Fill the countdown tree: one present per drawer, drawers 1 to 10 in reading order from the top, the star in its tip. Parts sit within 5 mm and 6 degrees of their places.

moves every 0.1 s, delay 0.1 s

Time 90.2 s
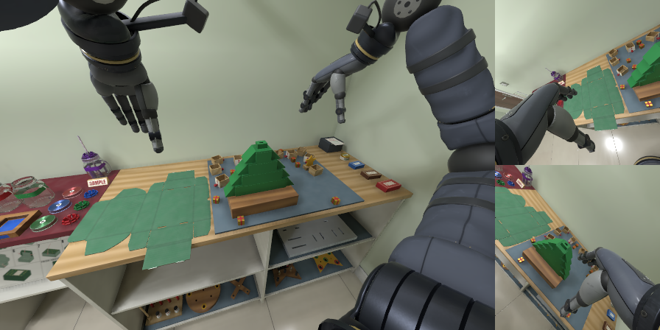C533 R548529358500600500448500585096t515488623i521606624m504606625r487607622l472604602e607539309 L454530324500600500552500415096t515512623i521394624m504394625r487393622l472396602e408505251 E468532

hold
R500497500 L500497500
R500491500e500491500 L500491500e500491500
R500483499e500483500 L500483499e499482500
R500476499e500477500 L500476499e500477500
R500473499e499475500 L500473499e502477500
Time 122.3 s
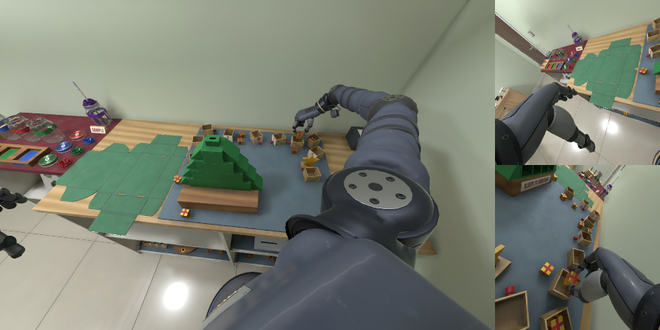C550 R565630410500600500401500517012t515528624i516565625m507545564r490541558l478542552e587557335 L397570277500600500566500425096t515512623i521394624m504394625r487393622l472396602e372532188 E458550

hold
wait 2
Rt501507498i500495499r500501499
hold
hold
R499502500500501500500t502510497i502489497m500500501
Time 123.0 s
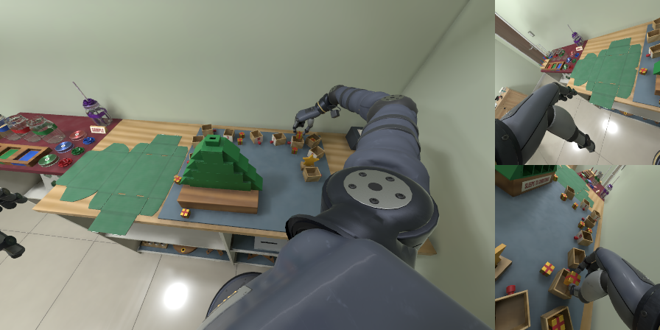C550 R565630410500600500401500517011t515529624i515566625m507545564r490542557l478542552e587557335 L397570277500600500566500425096t515512623i521394624m504394625r487393622l472396602e372532188 E458550

R500505500500502500500t502517495i503483495
R500509500500503500500i503482495m500500499
R500512500500504500500t501517495r499501499l500500499
R500512500500504499500
R500509500500503500500
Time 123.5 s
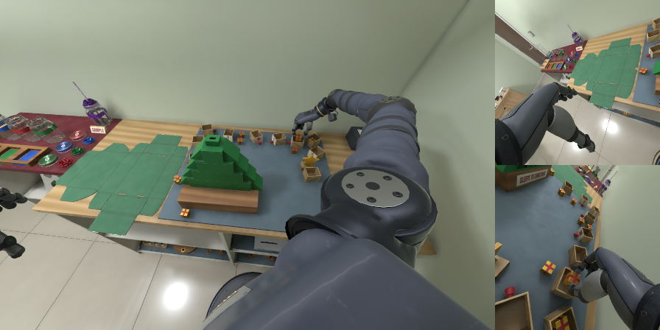C550 R565635410500600500403500523010t516530624i516565625m507545563r490543556l478542551e587558335 L397570277500600500566500425096t515512623i521394624m504394625r487393622l472396602e372532188 E458550

R500506500
hold
R500501500
hold
hold
hold
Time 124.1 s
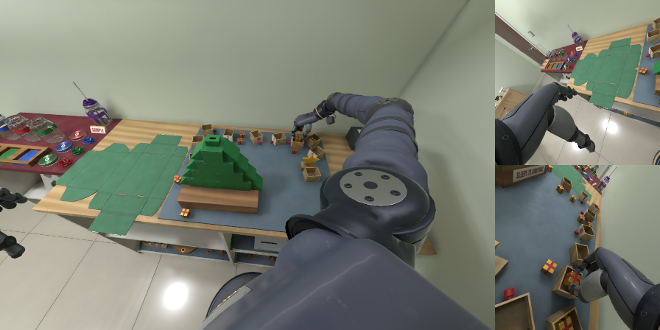C550 R565636410500600500403500524010t516530624i516565625m507545563r489543556l478542551e586559336 L397570277500600500566500425096t515512623i521394624m504394625r487393622l472396602e372532188 E458550

Rt497488500i499504500
Rt497485500
Rt497484500
Rt498485500i500504500m500501499
Rt499495500i502505500
Rt499500500i502505500
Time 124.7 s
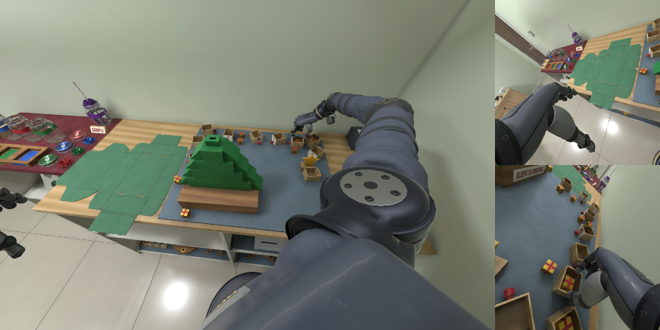C550 R565636410500600500403500524029t512513624i515569625m507545563r489543556l478542551e586559336 L397570277500600500566500425096t515512623i521394624m504394625r487393622l472396602e372532188 E458550

Rt500503500i502506500
Ri503506500
Rt500501500i503506500
Rt500501500i503504500
hold
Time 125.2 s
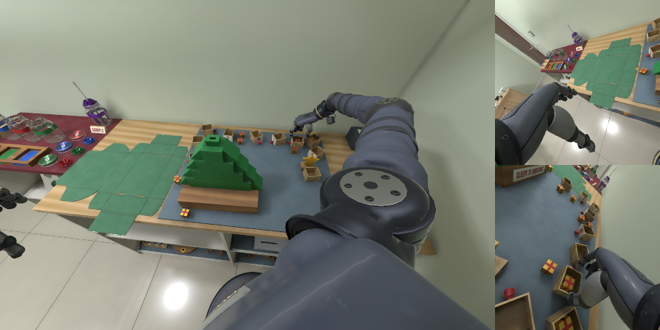C550 R565636410500600500403500524034t512513624i519579625m507546562r489543556l478542551e586559336 L397570277500600500566500425096t515512623i521394624m504394625r487393622l472396602e372532188 E458550

hold
R500496500t503505500i495497500m500498512r501497510l501497509
R500491499t503506500
R499486496503500499500i496496500
R497485492506500498500t501499500i498499500
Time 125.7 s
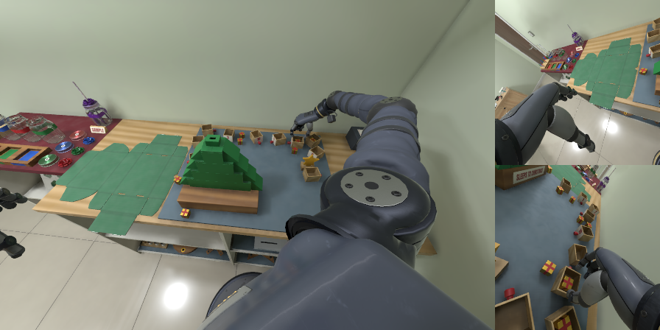C550 R565633410501600502403500524027t514519624i516577625m507543574r490540566l479538560e589557333 L397570276500600500566500425096t515512623i521394624m504394625r487393622l472396602e372532188 E458550

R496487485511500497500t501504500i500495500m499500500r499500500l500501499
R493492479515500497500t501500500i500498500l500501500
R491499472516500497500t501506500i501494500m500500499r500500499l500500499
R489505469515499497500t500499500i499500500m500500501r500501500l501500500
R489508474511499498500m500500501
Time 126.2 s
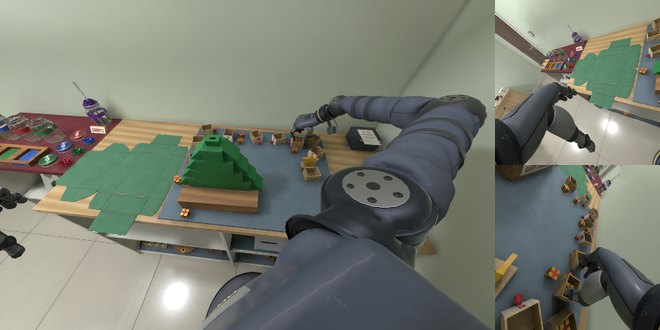C550 R562630401507597524403501524022t515521624i516572625m506543574r490540566l478539559e602549320 L397570277500600500566500425096t515512623i521394624m504394625r487393622l472396602e372532188 E458550

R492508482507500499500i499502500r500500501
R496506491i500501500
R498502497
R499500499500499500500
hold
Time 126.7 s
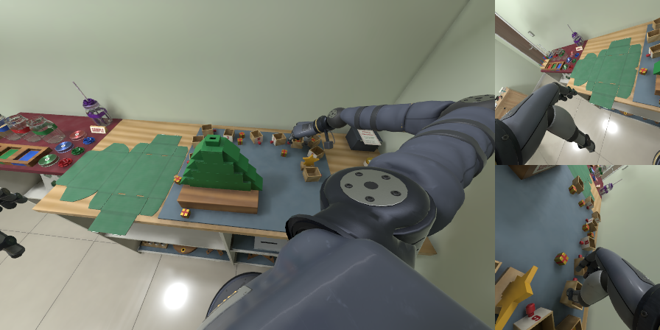C550 R559633394508594533403500523025t515519624i515574625m506543575r490540566l479539559e607546313 L397570277500600500566500425096t515512623i521394624m504394625r487393622l472396602e372532188 E458550

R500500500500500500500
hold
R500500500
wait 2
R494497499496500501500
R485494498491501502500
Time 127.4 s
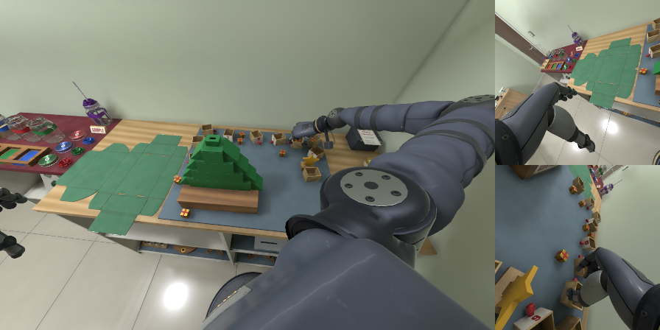C550 R558632394508595531403500523025t515519624i515574625m506543575r490540566l479539559e606546314 L397570277500600500566500425096t515512623i521394624m504394625r487393622l472396602e372532188 E458550

R474495498484501504500
R467498498479501505500
R471502498482501504500
R479505498487501503500
R490503498
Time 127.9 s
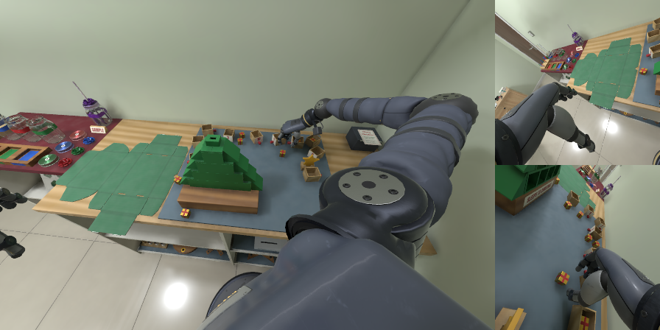C550 R545632392501600504403500525025t515519624i515574625m506543575r490540566l479539559e601550322 L397570276500600500566500425096t515512623i521394624m504394625r487393622l472396602e372532188 E458550

R497501499498500501500
hold
hold
hold
hold
hold
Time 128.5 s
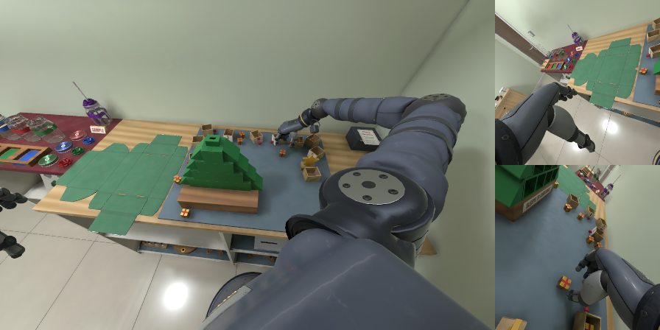C550 R543633392500600500403500525025t515519624i515574625m506543575r490540566l479539559e599551325 L397570277500600500566500425096t515512623i521394624m504394625r487393622l472396602e372532188 E458550

R501504500
R501509500
R500515500
R500519500
R500520500
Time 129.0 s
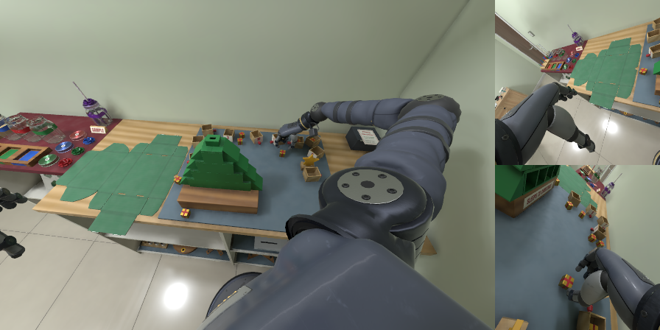C550 R544639392500600500403500525025t515519624i515574625m506543575r490540566l479539559e597553326 L397570277500600500566500425096t515512623i521394624m504394625r487393622l472396602e372532188 E458550

R500516500
R500509500
R500505499
hold
R500500500
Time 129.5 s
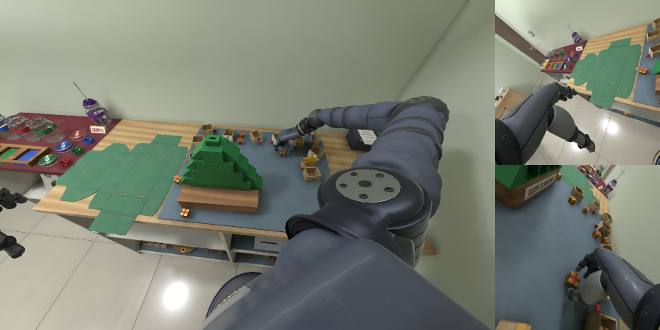C550 R544644392500600500403500525025t515519624i515574625m506543575r490540566l479539559e596554328 L397570277500600500566500425096t515512623i521394624m504394625r487393622l472396602e372532188 E458550

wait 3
R499500500t500508500i500492500
R499500501t500512500i500488500
R499500501500499500500i500488500
Rt500501500i500498500
Rt500504499i501495498m500500498r500500498l500500499
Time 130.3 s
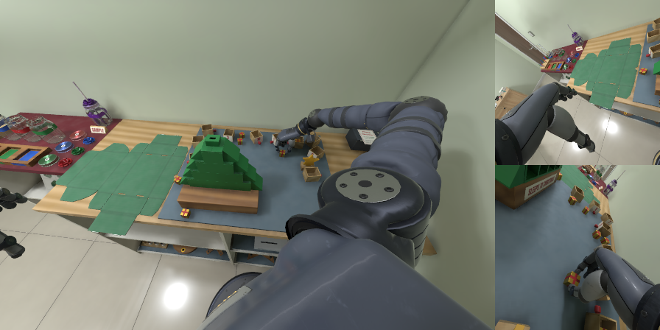C550 R543644392500600500403500524012t515527625i515565626m506543575r490540566l479539559e595554328 L397570277500600500566500425096t515512623i521394624m504394625r487393622l472396602e372532188 E458550

Rt500505498i501494498m500500497r500500497l500500497
Rt501508498i501493498
Rm500500497r500500497
Rm500500497r500500497l500500498
Rm500500497l501501498
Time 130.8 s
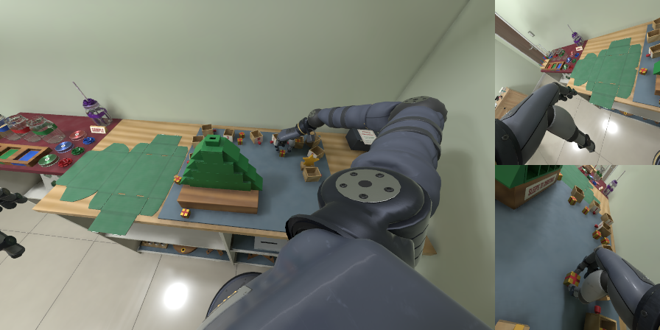C550 R543644392500600500403500524011t515528624i516565625m506544571r490540563l479539556e595554328 L397570277500600500566500425096t515512623i521394624m504394625r487393622l472396602e372532188 E458550

R500496500m500500497r500500497l501501498
R500491500500501500500m500500497l500501498
R496483503500504500500
R491477507500507500500m500500497r500501498l500501498
R485475513500513500500
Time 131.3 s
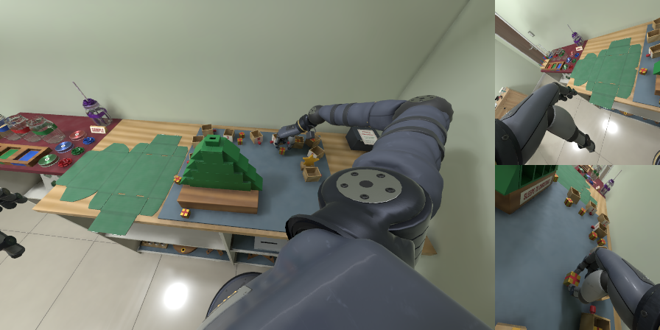C550 R541637394500600500405500530011t515528624i516565625m506544566r490540559l479541553e597553327 L397570277500600500566500425096t515512623i521394624m504394625r487393622l472396602e372532188 E458550

R480476518500517500500
R477479521500519500500m500501499r500501499
R475482523500520500500
R474487523501521500500
R474491523501521500500
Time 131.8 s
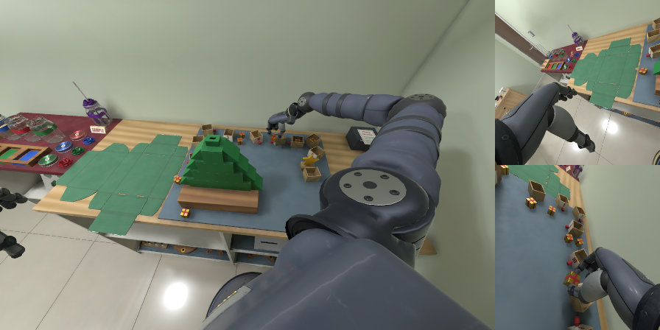C550 R529627405500600500421500561012t515528624i516565625m506545564r490542557l479541552e593554330 L397570277500600500566500425096t515512623i521394624m504394625r487393622l472396602e372532188 E458550

R474496523500522500500
R474500524500523500500e476505519
R473504525500523500500e472503520
R475508524501521500500e470506519
R481509518501517500500
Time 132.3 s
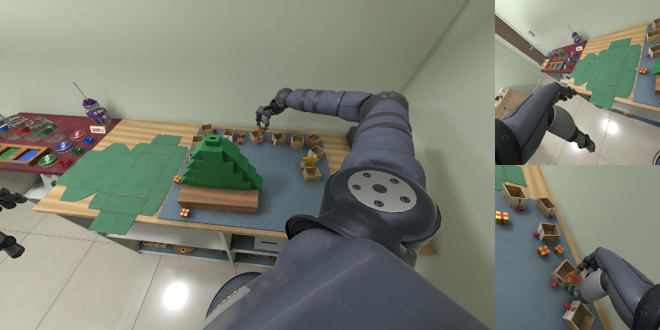C550 R515627418500600500451500587012t515528624i516565625m506545564r490542557l479541552e580557340 L397570276500600500566500425096t515512623i521394624m504394625r487393622l472396602e372531188 E458550

R488508511500512500500
R495504505500507500500
R499501501
hold
hold
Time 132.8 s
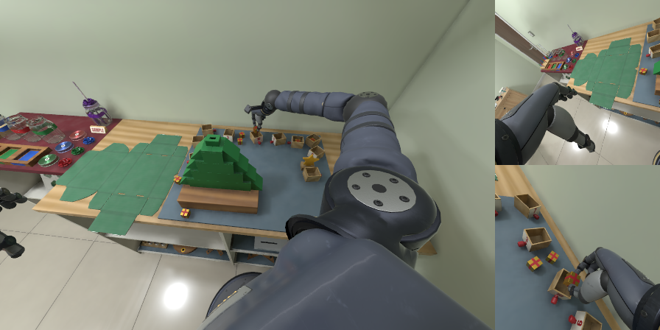C550 R512629421500600500462500592012t515528624i516565625m506545564r490542557l479541552e575559343 L397570277500600500566500425096t515512623i521394624m504394625r487393622l472396602e372532188 E458550

R500500500
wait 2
R500503500t501509498i500492498m500500501r499501500
R500506501500501500500t502515496i502486496
R500509502500503500500t502519495i502482495m501500500
R499511502500504500500i503482494m500500499r500501499l500500499
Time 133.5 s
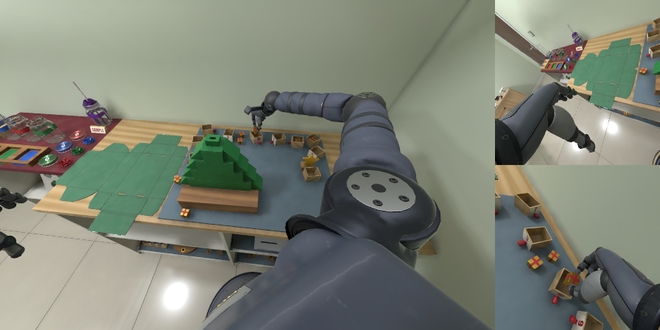C550 R512631422500600500463500593011t516529624i515565625m506544565r490542558l479541552e574560343 L397570277500600500566500425096t515512623i521394624m504394625r487393622l472396602e372532188 E458550

R499512501500503500500
R499510501500502500500i503481494m500501499
R500506501t502518494i503482494r500500499
R500503500500501500500
hold
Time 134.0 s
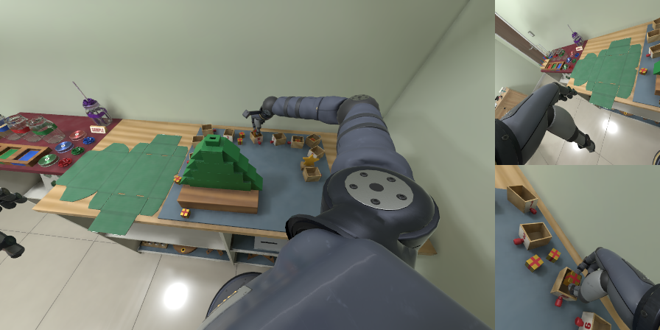C550 R512636423500600500467500594011t516529624i515564625m507545563r490543556l478541551e572561344 L397570277500600500566500425096t515512623i521394624m504394625r487393622l472396602e372532188 E458550

hold
hold
Rt497488500i500504500
Rt497485501
Rt497484500
Rt497485500i499505500
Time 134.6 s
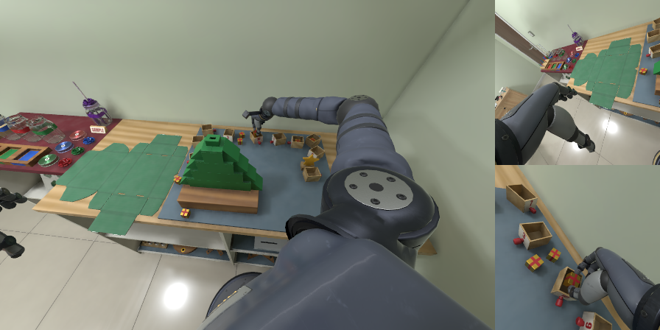C550 R512636422500600500467500595019t514522624i515566625m507545563r490543556l478541551e572561344 L397570277500600500566500425096t515512623i521394624m504394625r487393622l472396602e372532188 E458550

Rt499495499i502505500
Rt499501500i502505500
Rt500504500i502505500
Ri503506500
Ri503506500
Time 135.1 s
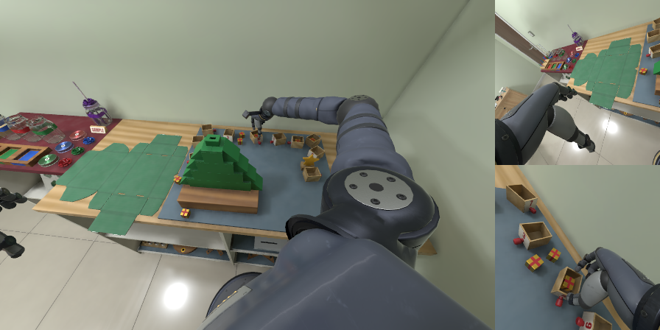C550 R512636422500600500467500595032t512513624i517574625m507545563r490543556l478541551e572561344 L397570277500600500566500425096t515512623i521394624m504394625r487393622l472396602e372532188 E458550

Ri503505500
Ri502503500
hold
R500499500t503505500i495497500m499498511r500498510l501498509
R500496500t503506500
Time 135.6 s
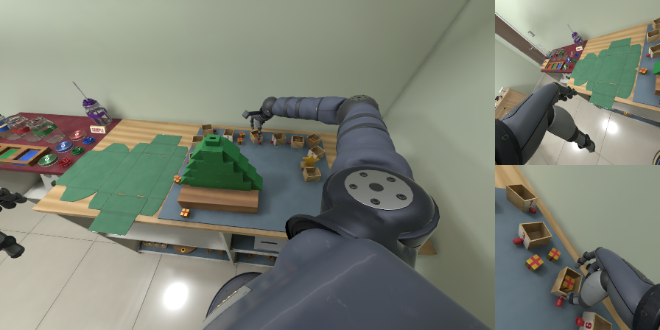C550 R512636422500600500467500595034t512514624i521580625m507545563r490543556l478541551e572561344 L397570277500600500566500425096t515512623i521394624m504394625r487393622l472396602e372532188 E458550

R498491501i496496500
R490485503t501499500i498499500l500500502
R479482505500499500500t501504500i500495500r500499500
R467489508t500501500i499498500
R459499510500498500500t501506499i501494499r500500499l500500499
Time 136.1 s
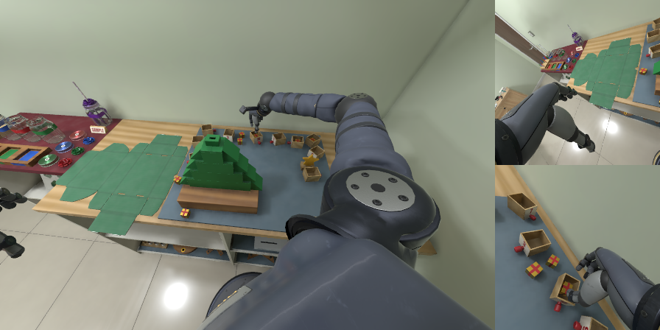C550 R507631424500600500467500594027t515518624i515576625m506543574r490540566l479539560e569560345 L397570277500600500566500425096t515512623i521394624m504394625r487393622l472396602e372532188 E458550

R465506508t500499500i499500500r500501500l501500500
R477508505i500501500l501500500
R490505503r500500501l500500501
hold
hold
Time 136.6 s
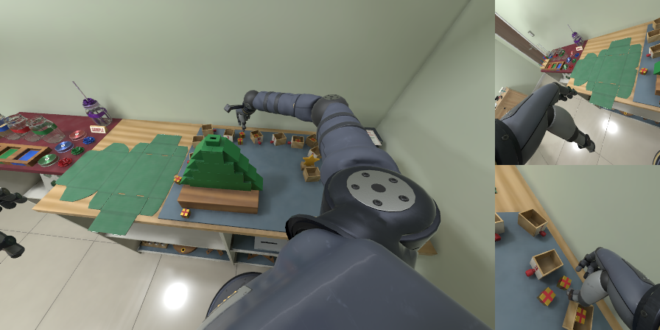C550 R493633427500600500465500594024t515520624i515574625m506543574r490541566l479539560e556564349 L397570277500600500566500425096t515512623i521394624m504394625r487393622l472396602e372532188 E458550

hold
hold
hold
hold
hold
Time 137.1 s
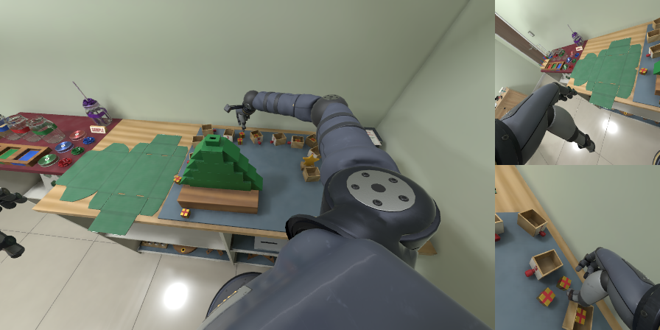C550 R493632428500600500465500594025t515519624i515575625m506543574r490540566l479539560e556564349 L397570277500600500566500425096t515512623i521394624m504394625r487393622l472396602e372532188 E458550

R500504500500499500500
R500510500
R500516499500499500500
R500520499500499500500
R500519500500499501500e495505500
R500516500
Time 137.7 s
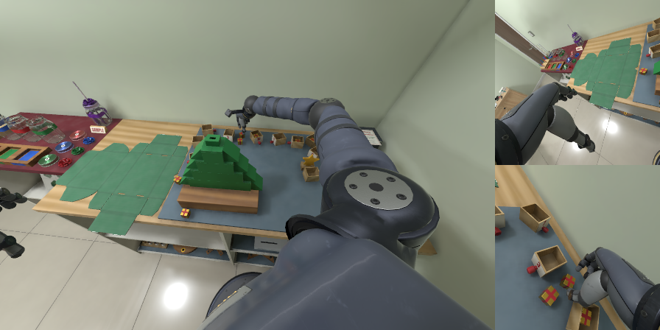C550 R493639427500600500464500593025t515519624i515575625m506543574r490540566l479539560e555566349 L397570277500600500566500425096t515512623i521394624m504394625r487393622l472396602e372532188 E458550

R500509500
R500505499
R500501500
hold
R500500500
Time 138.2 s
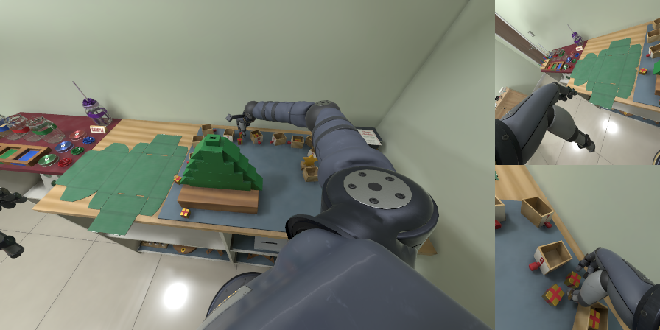C550 R492644427499600500463500593025t515519624i515575625m506543574r490540566l479539560e553568349 L397570277500600500566500425096t515512623i521394624m504394625r487393622l472396602e372532188 E458550

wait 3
R501500500500499499500t500508500i500493500
Rt500512500i500489500
Rt500512500i500489500
Rt500501500i500499500l500500499
Rt501504499i501495499m500500498r500500498l500500498
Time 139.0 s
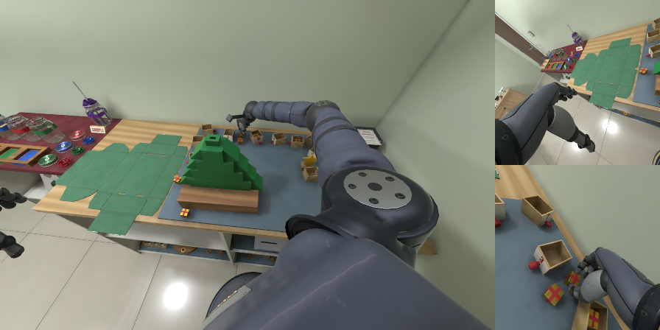C550 R493644428500600500462500593012t515528624i515567626m506543574r490540566l479539560e553568349 L397570277500600500566500425096t515512623i521394624m504394625r487393622l472396602e372532188 E458550

Rt501505498i501494498m500500497r500500497l501500497
Rt501507498i501493498
Rm500500497r500500497l501500497
Rt500507499i500494499m500500497r500500497
R500499500m500500497l500500498
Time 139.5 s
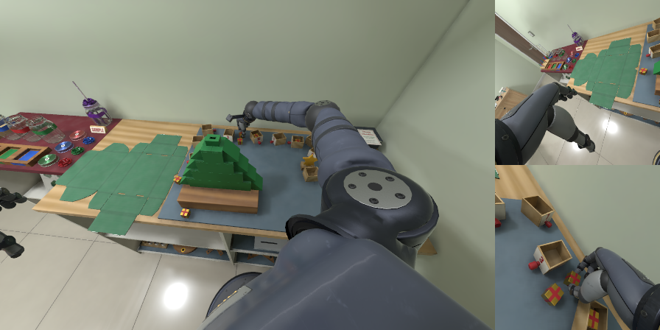C550 R493644428500600500462500593011t515529624i516566625m506543570r490540562l479539556e553568349 L397570277500600500566500425096t515512623i521394624m504394625r487393622l472396602e372531188 E458550

R500496500m500500497r500500497l500500498
R499490500500501500500
R497479500500504500500m500500497r500501498l500501498
R493469499500507500500
R484461497500514500500
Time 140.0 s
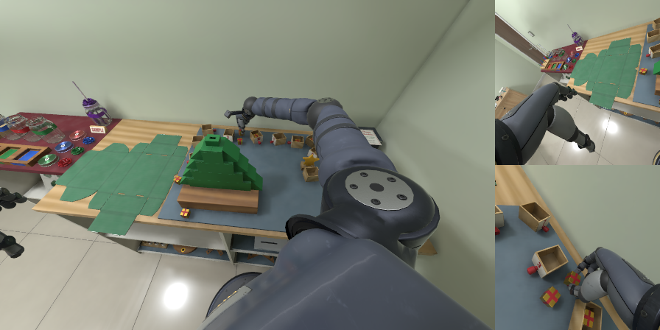C550 R491635427500600500468500595011t515529624i515566625m506543565r490541559l479540553e554564349 L397570277500600500566500425096t515512623i521394624m504394625r487393622l472396602e372531188 E458550

R475461496500521500500m500501499r500501499l500501499
R468477496500526499500
R466497496500527499500e454499503
R474511496500521500500e460504501
R486515498500514500500e474506498
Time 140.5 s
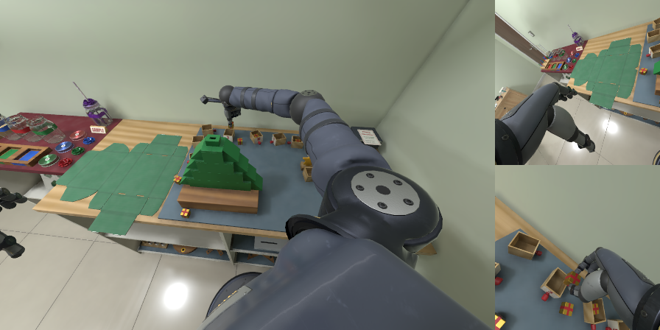C550 R477627426500600500510500600011t515529624i515566625m506544564r490542558l478541552e537562352 L397571277500600500566500425096t515512623i521394624m504394625r487393622l472396602e373532188 E458550

R496511499
hold
hold
hold
hold
